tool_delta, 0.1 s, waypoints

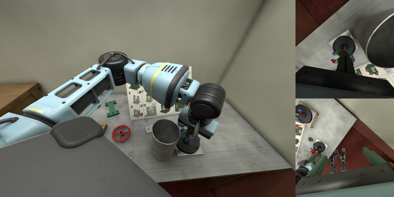R 462 138 113, 0 100 0, 81 0 -59, 110. L 177 376 214, 12 98 13, -76 1 65, 3. Base. Head 36 41. Camera 522, 0 66 75, 100 0 0

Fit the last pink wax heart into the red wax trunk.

R500501500500500500500 L499499502500500499497 B500500500 E498499
